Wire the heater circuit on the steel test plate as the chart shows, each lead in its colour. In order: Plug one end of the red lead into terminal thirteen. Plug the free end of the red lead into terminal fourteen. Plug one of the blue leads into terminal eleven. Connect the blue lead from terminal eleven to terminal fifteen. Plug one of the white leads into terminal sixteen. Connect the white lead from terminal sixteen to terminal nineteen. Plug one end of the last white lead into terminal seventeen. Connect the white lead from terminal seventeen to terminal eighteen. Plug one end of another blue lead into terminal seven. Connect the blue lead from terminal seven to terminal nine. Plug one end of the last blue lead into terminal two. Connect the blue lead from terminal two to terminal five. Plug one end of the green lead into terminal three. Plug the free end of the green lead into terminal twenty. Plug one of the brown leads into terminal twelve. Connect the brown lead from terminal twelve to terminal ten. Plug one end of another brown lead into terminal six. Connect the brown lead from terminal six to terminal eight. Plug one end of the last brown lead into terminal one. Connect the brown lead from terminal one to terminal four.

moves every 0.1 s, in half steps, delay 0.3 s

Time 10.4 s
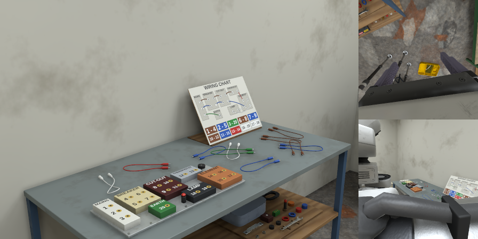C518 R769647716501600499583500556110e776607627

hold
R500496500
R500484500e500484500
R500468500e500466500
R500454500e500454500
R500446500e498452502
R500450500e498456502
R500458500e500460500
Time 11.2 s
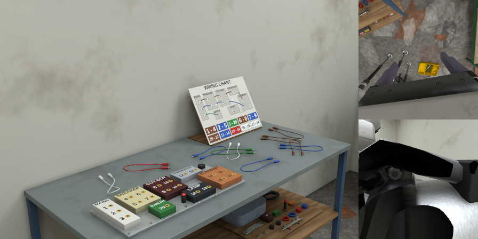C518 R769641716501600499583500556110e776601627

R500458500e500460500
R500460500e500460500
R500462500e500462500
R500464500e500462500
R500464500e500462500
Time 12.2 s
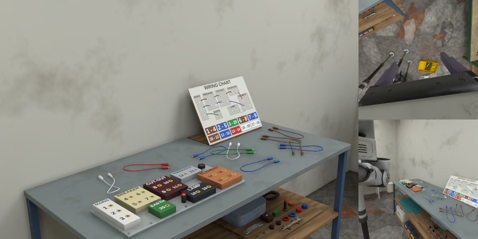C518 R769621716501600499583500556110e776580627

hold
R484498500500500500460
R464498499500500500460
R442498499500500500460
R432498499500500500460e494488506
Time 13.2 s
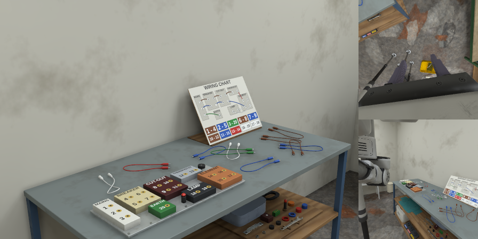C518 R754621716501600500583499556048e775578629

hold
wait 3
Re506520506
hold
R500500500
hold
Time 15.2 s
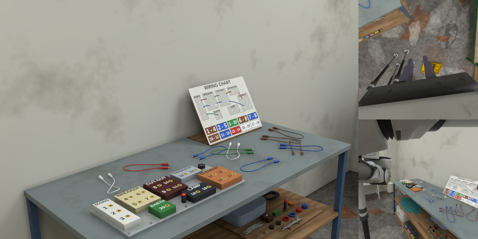C518 R745621715500600499582500557026e767581629

B519534506
B520537507
B521539507
B522540507
B523542507
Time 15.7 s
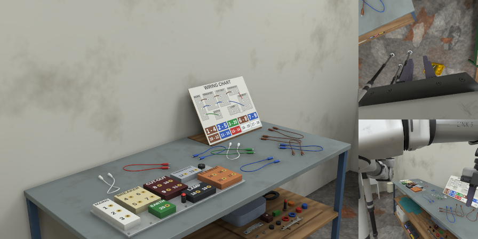C518 R724621713500600499581500558026e746581628

B524544508
B524545508
B525546509
B525546509
B525546508
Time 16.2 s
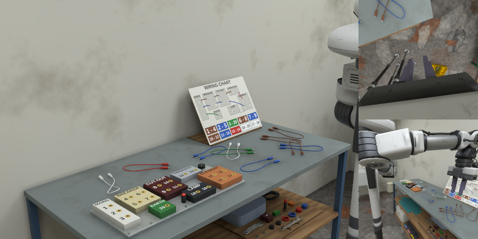C518 R694621710500600499580500561026e719581626

B525545508
B525545508
B524544508
B523542508
B522540507
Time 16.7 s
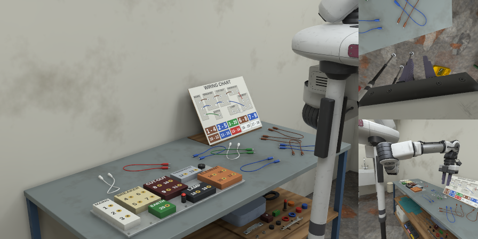C518 R662621706500600499578500563026e689581622

B521538507
B519536506
B518533506
B517531506
B515527505
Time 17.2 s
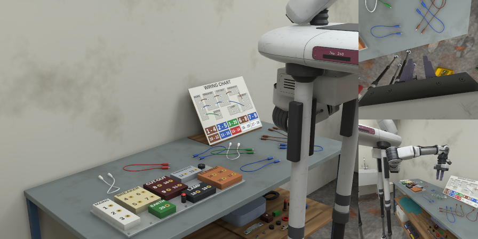C518 R634621702500600499576500565026e664581619

B513524504
B511520503
B509516503
B506512503
B504508502
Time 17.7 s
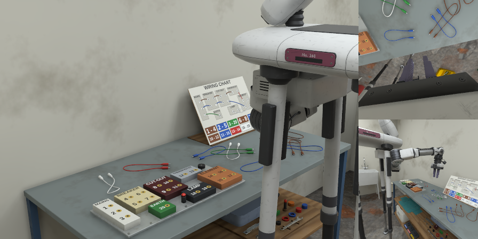C518 R614621698500600499575500566026e647581616

B502504501
hold
hold
hold
hold
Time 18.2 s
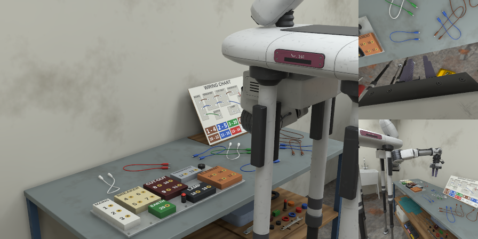C518 R608621697500600500574500567026e642581615

R496502500
R480508498498496498500
R460518497496494496500
R430530495492490492500
R408542492490486490500e471496552
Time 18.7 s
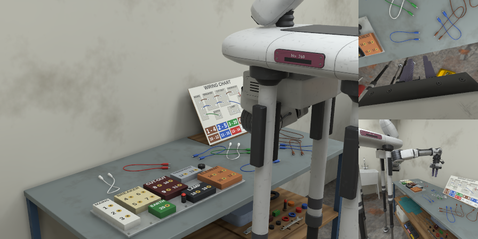C518 R607622697501600499574500568026e642581616

R392548492488482488500e461494563
R386550492488480486500e451496573
R384552490488480486500e443502579
R384552490488482486500e435508583
R384552490488482486500e425510585
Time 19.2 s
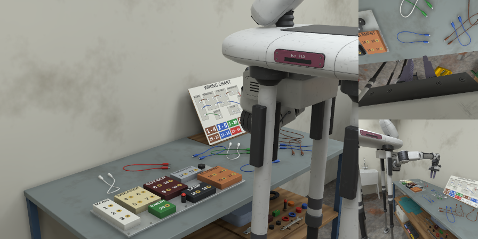C518 R583632695511599491564500577026e634581630

R382552490488482486500e415512583
R384552490490480486500e405518580
R384552490490480486500e395522576
R384554490492482484500e387526570
R384554490492482484500e379530562
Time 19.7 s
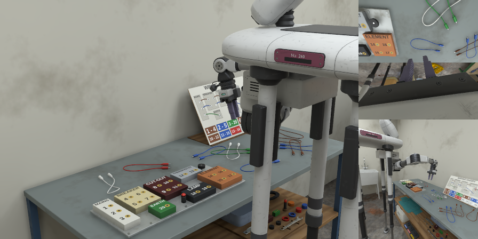C518 R553646692527595484550500587026e613584652

R384552488492480484500e367514550
R386552488492480484500e359510538
R386550490494480482500e356522528
R386550488494482482500e348522513
R384548490496482482500e348526499
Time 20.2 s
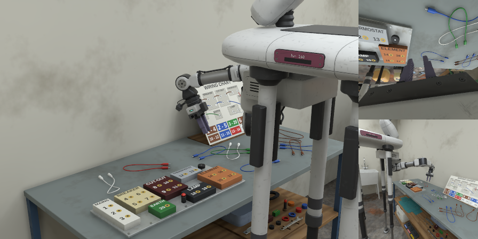C518 R522660689544588483534500594026e579589667

R384548490496480484500e342530485
R384548488496480482500e340540469
R384546488498480482500e343556455
R392546490498482484500e357570444
R406548492498484486500
